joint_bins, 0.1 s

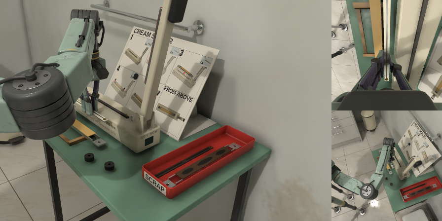R joints 78 95 -78 107 99 -100 -37, 655 -194 89, -1 1 -100, 92 -38 -1, 12. Torso joints 531. Base. Camera 11 -690 477, 83 33 -44, 39 -92 5

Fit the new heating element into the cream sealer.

121 130 127 113 127 127 120 0 127 128 128 128
